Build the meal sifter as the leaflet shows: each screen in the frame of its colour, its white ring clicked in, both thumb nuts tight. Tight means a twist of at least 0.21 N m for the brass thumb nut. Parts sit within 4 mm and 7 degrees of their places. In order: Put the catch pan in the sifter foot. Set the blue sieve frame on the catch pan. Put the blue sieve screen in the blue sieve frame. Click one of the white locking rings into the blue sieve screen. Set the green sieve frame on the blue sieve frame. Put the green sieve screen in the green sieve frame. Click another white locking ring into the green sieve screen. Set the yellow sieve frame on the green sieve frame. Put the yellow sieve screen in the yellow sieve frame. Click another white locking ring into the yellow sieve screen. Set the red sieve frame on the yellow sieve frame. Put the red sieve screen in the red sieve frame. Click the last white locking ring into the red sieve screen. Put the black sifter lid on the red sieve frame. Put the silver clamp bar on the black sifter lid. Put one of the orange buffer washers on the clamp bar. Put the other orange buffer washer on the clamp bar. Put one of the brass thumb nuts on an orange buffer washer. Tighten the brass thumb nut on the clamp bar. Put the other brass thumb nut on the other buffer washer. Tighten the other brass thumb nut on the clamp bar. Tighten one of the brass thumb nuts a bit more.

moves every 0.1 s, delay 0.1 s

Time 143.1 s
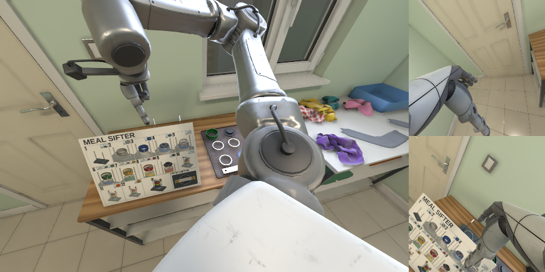C545 R449559336499600500459499591060t510498635i516601637m507547580r489543571e527515369 L342562206500600500579500438104t509510633i525388635m506387635r489387631e384560119 E449545

R555500521500520498500t499515500i500486500m500500497r500500497
R555499521500520499500t500496498i500505499m500500501r500500501
R554499521500520499500t499498499i500502499m500500501r500500501
R554499522500520499500t498487498i500515498r500500503
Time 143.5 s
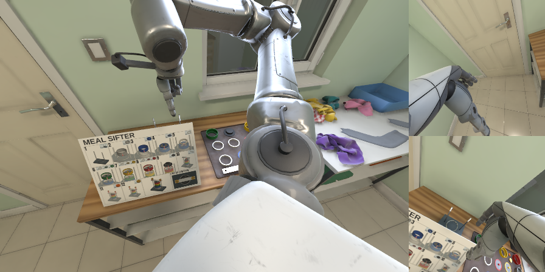C545 R472560345499600500487500599042t512510636i517590637m507547578r489544569e549515366 L342562206500600500579500438104t509510633i525388635m506387635r489387631e384560119 E449545

R554499521500520499500
R555500521500520499500
R553501520500520499500
R551503520500520499500
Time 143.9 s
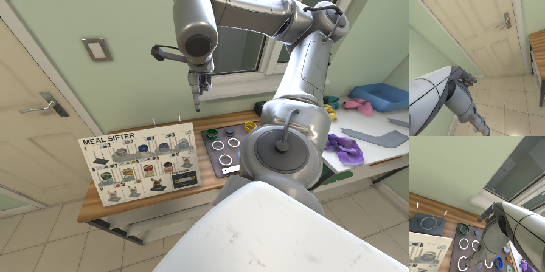C545 R494560355500600500516500599062t510498634i517604635m507547580r489544571e572515355 L341561206500600500579500438104t509510633i525388635m506387635r489387631e384560119 E449545

R547508519501520499500
R543514517501519499500
R538520514500519499500
R534525513500520500500
